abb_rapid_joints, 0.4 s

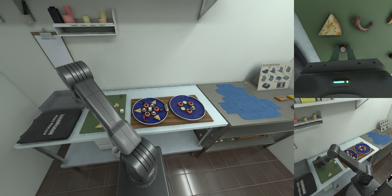R joints -44 59 70 0 51 48, 534 362 25, 0 0 -100, -8 -100 0, 24. Torso joints 520. Base. Head -7 42. Camera -85 -8 718, 74 -9 -67, -12 -99 0
MoveAbsJ [-43.6,58.9,70.0,0.0,51.0,48.3], vmax, fine, tool0;
g_MoveTo 24.1;
Set_torso [519.7];
Set_base [0.0,0.0,0.0];
Set_head [-6.9,42.0];

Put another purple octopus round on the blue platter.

MoveAbsJ [-43.4,56.1,70.0,0.0,53.8,48.1], vmax, fine, tool0;
g_MoveTo 21.6;
Set_base [0.0,0.1,0.0];
Set_head [-6.8,42.0];
